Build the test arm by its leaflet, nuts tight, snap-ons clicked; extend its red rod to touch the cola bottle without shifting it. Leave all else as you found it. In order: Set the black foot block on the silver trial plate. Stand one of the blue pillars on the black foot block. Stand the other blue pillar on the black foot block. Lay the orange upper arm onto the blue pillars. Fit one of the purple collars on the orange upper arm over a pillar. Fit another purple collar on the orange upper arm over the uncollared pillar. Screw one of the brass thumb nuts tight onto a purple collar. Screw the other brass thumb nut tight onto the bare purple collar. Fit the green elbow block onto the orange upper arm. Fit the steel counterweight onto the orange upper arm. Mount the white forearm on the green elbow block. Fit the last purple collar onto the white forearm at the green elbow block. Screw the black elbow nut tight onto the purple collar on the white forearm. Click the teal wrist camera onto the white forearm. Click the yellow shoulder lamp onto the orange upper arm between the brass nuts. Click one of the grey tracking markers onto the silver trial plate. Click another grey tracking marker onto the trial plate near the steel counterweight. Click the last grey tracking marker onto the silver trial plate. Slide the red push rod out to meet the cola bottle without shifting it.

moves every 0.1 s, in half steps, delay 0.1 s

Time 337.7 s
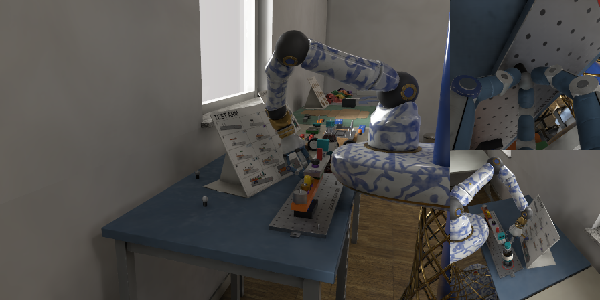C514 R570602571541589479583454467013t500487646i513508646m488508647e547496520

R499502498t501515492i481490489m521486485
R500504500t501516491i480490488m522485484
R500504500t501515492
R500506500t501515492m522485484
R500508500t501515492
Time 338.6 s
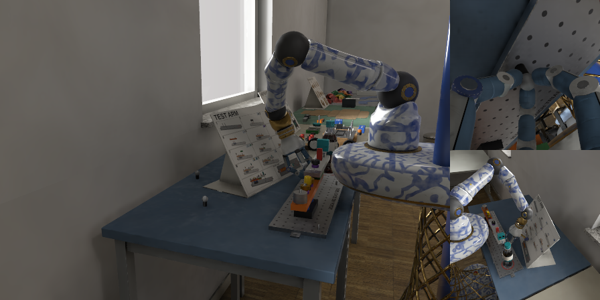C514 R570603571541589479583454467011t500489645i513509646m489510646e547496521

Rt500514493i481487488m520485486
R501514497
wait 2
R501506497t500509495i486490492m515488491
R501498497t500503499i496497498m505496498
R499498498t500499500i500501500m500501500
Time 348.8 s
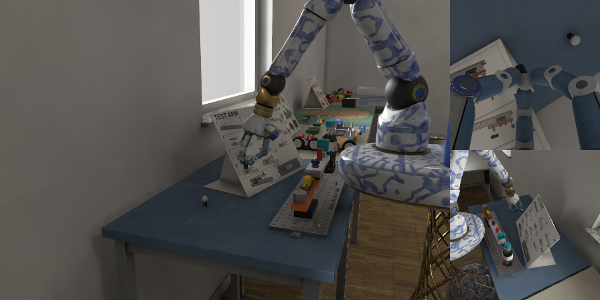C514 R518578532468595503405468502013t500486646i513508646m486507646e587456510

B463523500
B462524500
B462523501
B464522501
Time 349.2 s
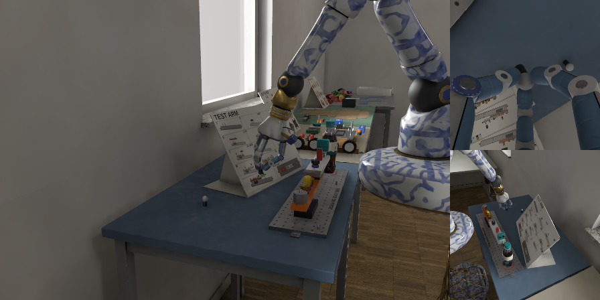C514 R529578516468595503405468502014t500486646i513508647m487507646e598456494

B468520500
B473517500
B479513500
B486509500
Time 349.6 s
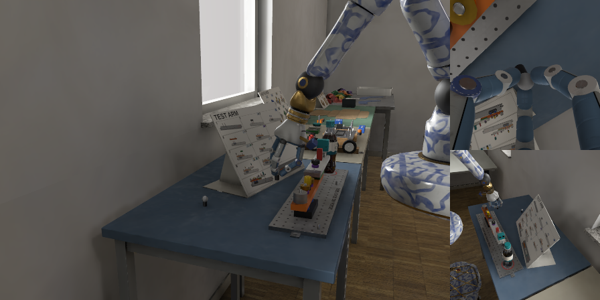C514 R538578504468595503405468502013t500486646i513508647m487507646e607456482

B493504500
hold
hold
hold
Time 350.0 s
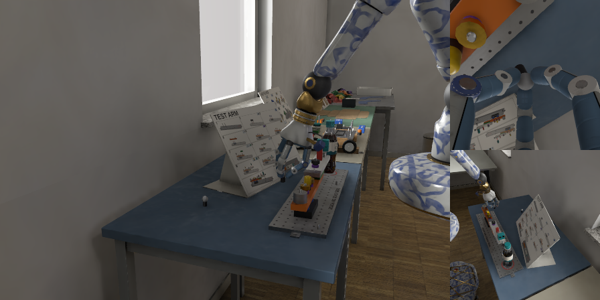C514 R540578501468595503405468502013t500486646i513508647m487507646e608456481

hold
hold
R513496483500504500500
R530490463501508502500
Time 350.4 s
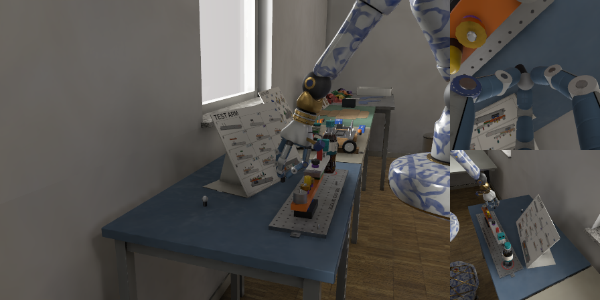C514 R540578501468595503405468503014t500486646i513508647m487507646e609456479

R547482444501512502500
R557480432499516503500
R563494424499524504500
R561518423499528504500
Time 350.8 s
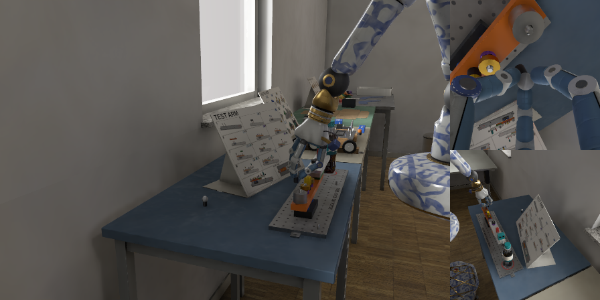C514 R551575488466594506407466513013t500486646i513508647m487508646e621451469

R542554437499526504500
R523582461499524504500
R511580477499518504500
R508562485499512503500
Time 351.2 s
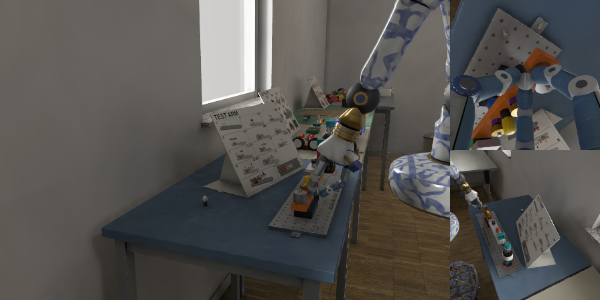C514 R559588476465593513412463531013t500486646i513508647m487508646e613457462

R506542492498508501500
R501528497
R497514499
R500504500i493497496m505496497
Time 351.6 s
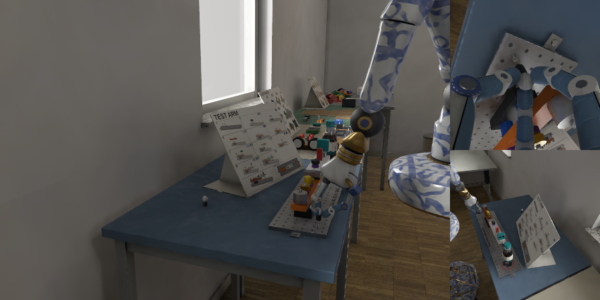C514 R560597474465593514414462535013t500486646i513508647m487508646e606462463

hold
hold
hold
R499502498
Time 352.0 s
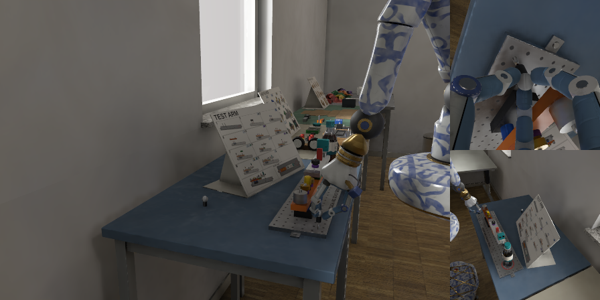C514 R560597474465593514414462535014t500486646i513508646m486507646e606462464

R501504497501500497500
R501506497
R499506498
R501506502t500506497i494495497m507497497
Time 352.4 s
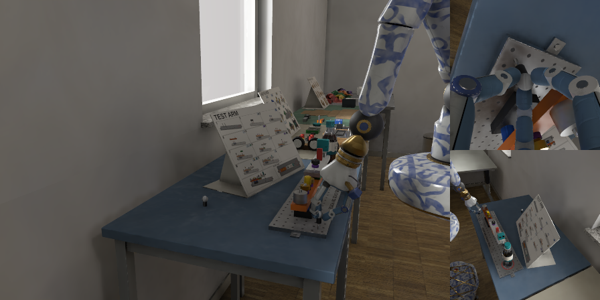C514 R560598473466593514414463535014t500486646i513508646m486507646e606462462

R501506502
R500508500
R500510500
R500510500
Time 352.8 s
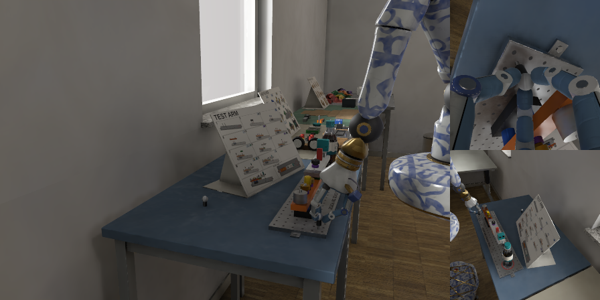C514 R560600474466593514414463535013t500487646i513508646m487508646e604464463

R500508500
R500508500
R500506500
hold
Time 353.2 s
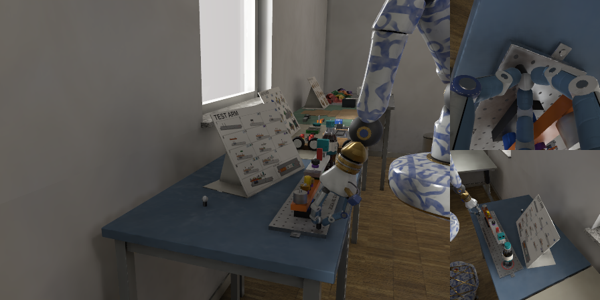C514 R560602474466593514414463535013t500487646i513508646m487508646e602465463

hold
R500502500t500509496i488493494m512493494
Rt500514492i481489488m518489489
R500504500t500516491i479487486m521488487
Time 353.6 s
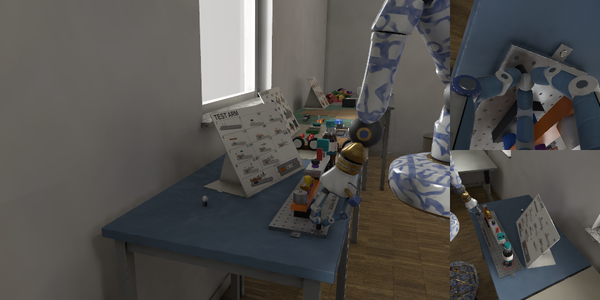C514 R560602474466593514414463535013t500487646i513508646m487508646e602465463

R500506500
R500508500i480487487
R500510500
R500512500
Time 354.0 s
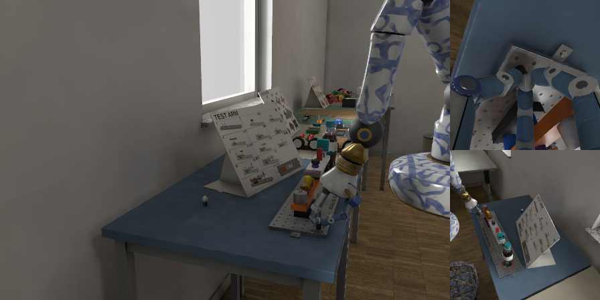C514 R560602474465593514414462535012t500489645i512509646m487508646e601466464

R500512500
R500514500
R500516500
hold
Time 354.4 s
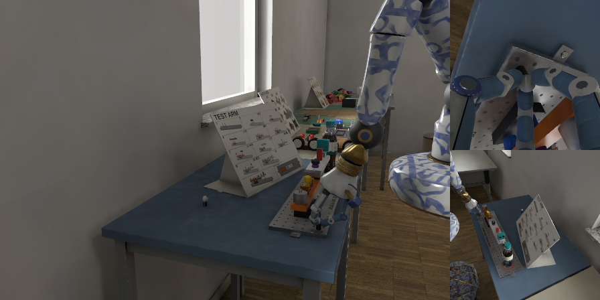C514 R560603474465592514414462535012t500489645i512509646m487508646e600466464

hold
R500506500t500510495i484489491m516490491
R500500500t500503498i494496497m506496497
R500500500t500500499i501500500m499500500
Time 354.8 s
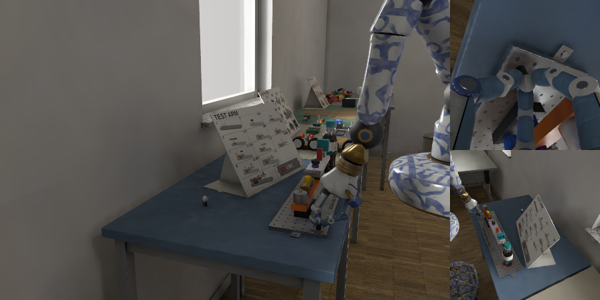C514 R560602474465593514414462535012t500489645i512509646m487508646e601466464

R500496500t500499499i501501500m499501500
R507474496t500499500i502501500m499501500
R510450492t500499500i502501500m499501500
R501434491501500497500t500494500i505503500m495503500
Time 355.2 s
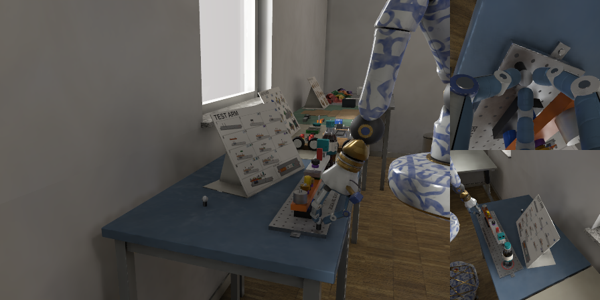C514 R561597473466593514414463535016t500486645i514510646m485509646e608461462

R481428487499500498500t500491501i506502500m494503500
R464424487t500492501
R439428508499500498500t500495501i504500500e543506452
R415442530t500497501e492514484
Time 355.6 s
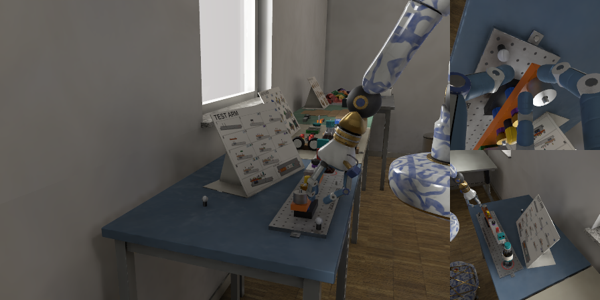C514 R554581472467594513413465535030t500478646i520512646m480512646e623459449

R400472554
R398498566500500500500
R398512572
R400516573500500500500
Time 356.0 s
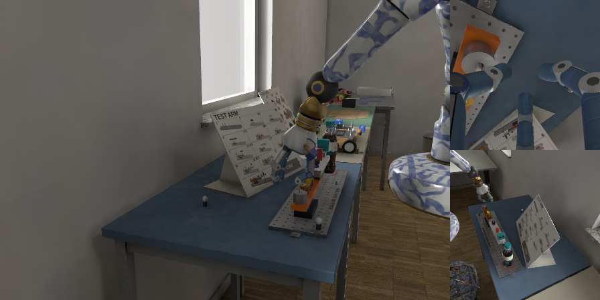C514 R535578483469594513413466535032t500476646i521512646m479512646e613463451

R400518573e415554537
R400520573498500501500e418560540
R401520575e422564549
R403522575e426570556
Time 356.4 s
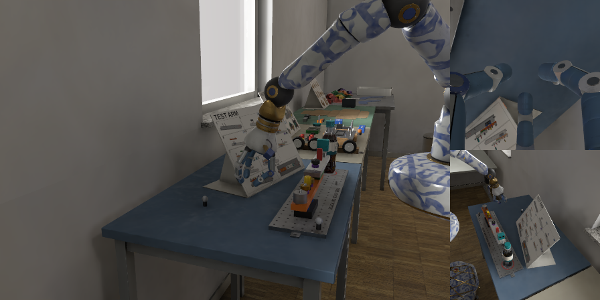C514 R513582500470595513412468536032t500476646i521512646m479512646e594475459

R403526575499500503500e432576563
R410530572498500501500e438582567
R430536563e451576563
R453538547498498501500
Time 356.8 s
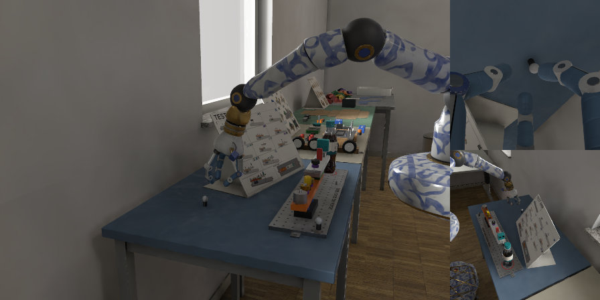C514 R492589517472595512412469536032t500476646i521512646m479512646e576497475

R471530533
R482522521498500501500
R492510509
R499504503499500503500
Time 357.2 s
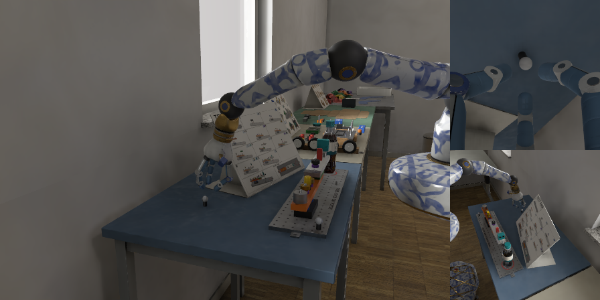C514 R487594523473596511412470536032t500476646i521512646m479512646e573505482

hold
hold
R491520505
R486538509501500502500
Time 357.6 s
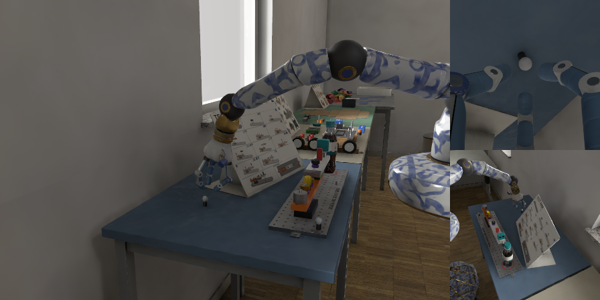C514 R486595523471595511412470536032t500476646i521512646m479512646e572506483

R486542509
R489534504
R492526503
R494518502
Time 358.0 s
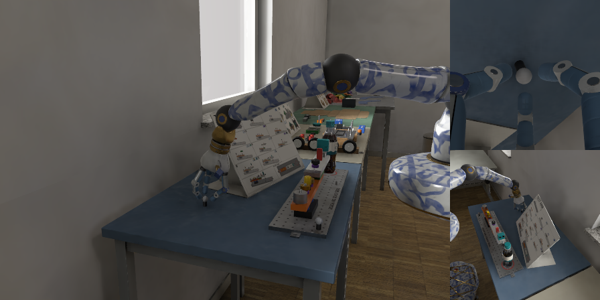C514 R484603524471595511412469536032t500476646i521512646m479512646e571512485

R496508501
hold
hold
R502500499t500503500i498499500m501499500
Rt500505500i497498500m503498500
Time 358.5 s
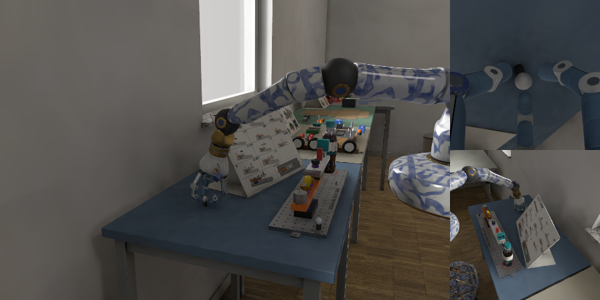C514 R483604525471595511412469536032t500476646i521512646m479512646e570514486

Ri497498500
Rt500505500i496498500m503498500
Rt500505500i496498500m504498500
Rt500505500m504498500
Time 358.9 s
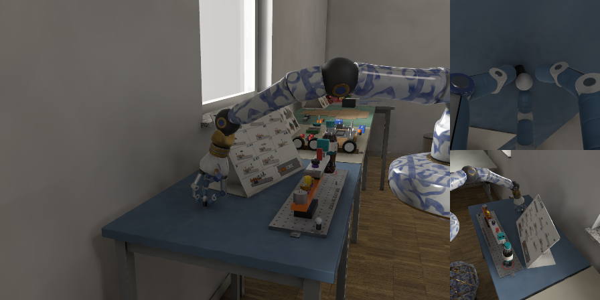C514 R483604524471595511412469536024t500481646i518510646m482511646e570514486

Rt500505500i496498500m504498500
Rt500505500i496498500m504498500
Rt500501500m499500500
Rt500499500i499499500
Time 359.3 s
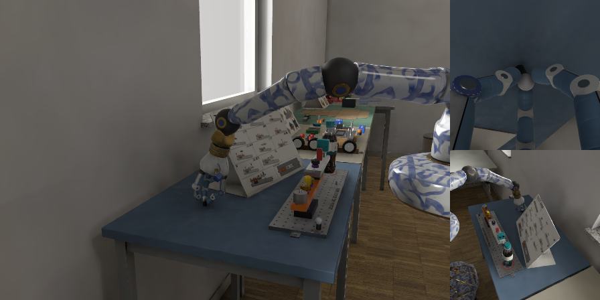C514 R483604524471595511412469536015t500487647i514508647m485509647e570514486

Rt500504498i497498498m505496497
Ri496498498m507496497
Ri497498498m505497498
Rt500504498i496498498
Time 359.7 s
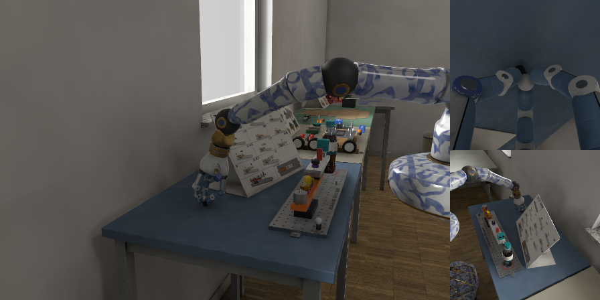C514 R483604524471595511412469536013t500487647i513508646m486509646e570514486

Rm504496498
hold
hold
hold
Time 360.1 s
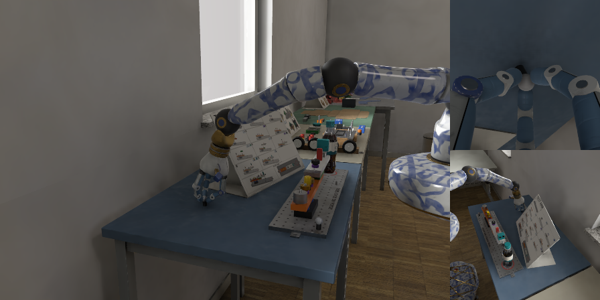C514 R483604524471595511412469536013t500488646i513508646m486509646e570514486

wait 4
Ri497497498
hold
hold
hold
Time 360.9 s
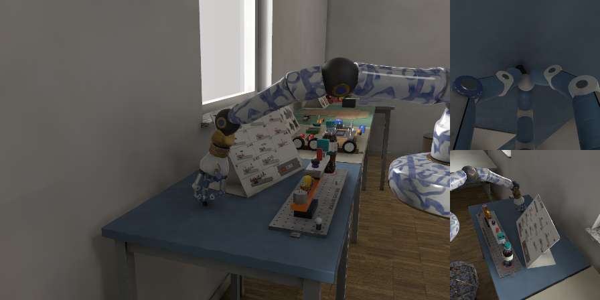C514 R483604524471595511412469536013t500488646i513507646m486509646e570514486

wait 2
R516480505
R537458511501502502500
R568446520501506504500
R596444529501512502500t500505498i496497498m506496497e538394475
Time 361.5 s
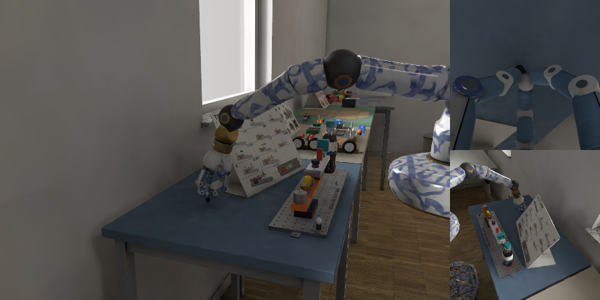C514 R487600525470595511413468537013t500487646i513507646m486509646e572507484

R612436532496524501500i495496498e548392480
R615426533492536503500m507495497e554396486
R617420535488546502500e561404488
R615416535486552503500m506495497e565414487
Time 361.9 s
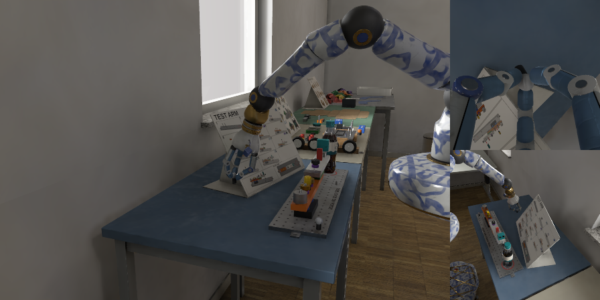C514 R513584533469594514424466555013t500488646i513507646m486509646e586477480

R616414537486556503500t500506497i495497497e568422483
R616414537484556503500e569430485
R616416537485554501500
R616422537487548500500
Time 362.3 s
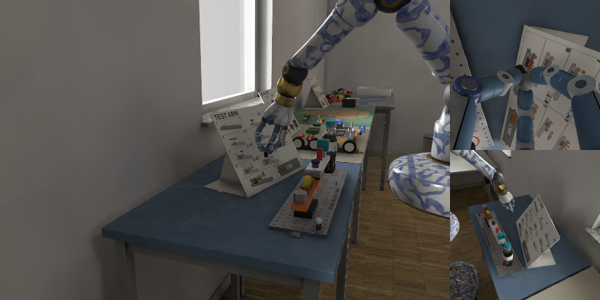C514 R539565540471594515454472584012t500488646i513507646m486508646e602460477

R614430538492536501500
R615438540494526500500
R616450539499510498500
R616462539506492498500
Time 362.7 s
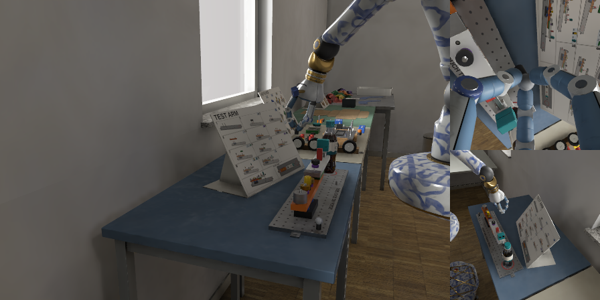C514 R564551549473595516475477594012t500488646i513507646m486508646e622448480

R619482540512472498500e609464544
R616508539516454497500e601476550
R595546532517448494500e606488591
R568576526519450494500e610502626
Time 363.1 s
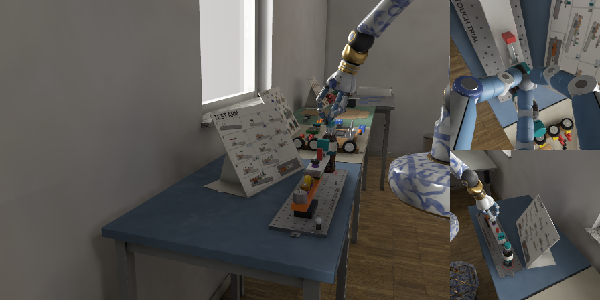C514 R589550557468593518453468582012t500488646i513507646m486508646e647442495

R552586523520452496500e582518625
R527594512520454496500e529528611
R506602504518458496500
R496606501516462497500
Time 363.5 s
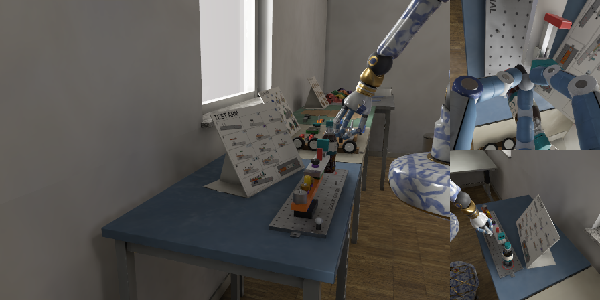C514 R597567560464592518429461559012t500488646i513507646m486508646e658446516

R496602501516468497500e450552597
R497594503514476497500e474566604
R504576505509486497500e491562585
R503552503e496546556
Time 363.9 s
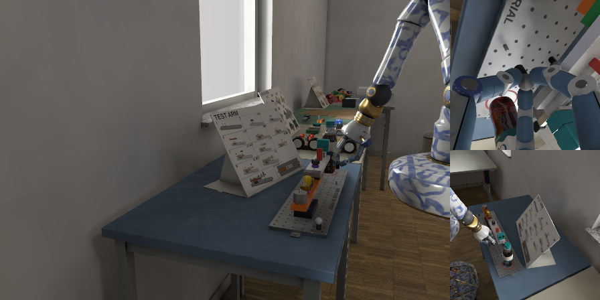C514 R595590560460590518417456536012t500488646i513507646m486508646e651458540

R500526500e499526528
R500508500t500504498i496498498m505494497e499508509
Rt500503499i497498499m504495498e498500501
hold
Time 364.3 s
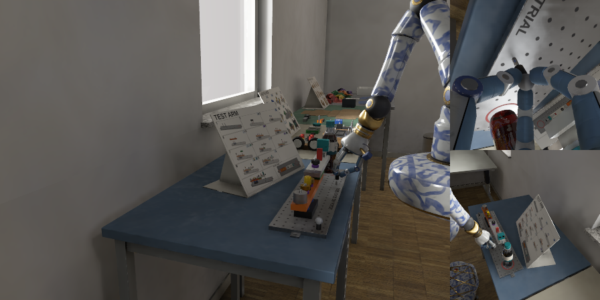C514 R596597560460590519416456533013t500488646i513507646m486508646e651465548

Ri498498499
R501502502t500505498
R499506503501500502500e515512514
R499506503e520516516
